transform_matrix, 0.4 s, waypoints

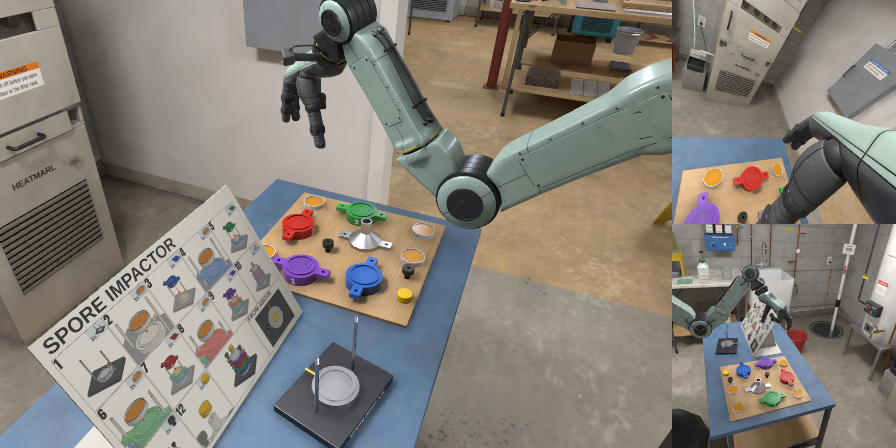R 635 330 1128, 0 0 -100, 100 0 0, 115, tips 19 -13 147, 30 125 149, 8 126 150, -13 47 84. Base. Camera -191 699 1520, 72 -39 -57, -46 -89 3
matrix: 0.000 1.000 -0.001 0.635 1.000 0.000 0.000 0.330 0.000 -0.001 -1.000 1.128; gripper: 0.115; thumb: 0.019 -0.013 0.147; index: 0.030 0.125 0.149; middle: 0.008 0.126 0.150; ring: -0.013 0.047 0.084
base: 0.000 0.000 0.000

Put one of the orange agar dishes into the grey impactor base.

matrix: -0.009 1.000 0.001 0.647 1.000 0.009 0.000 0.323 0.000 0.001 -1.000 1.111; gripper: 0.099; thumb: 0.020 -0.002 0.149; index: 0.030 0.112 0.150; middle: 0.008 0.114 0.150; ring: -0.013 0.049 0.080
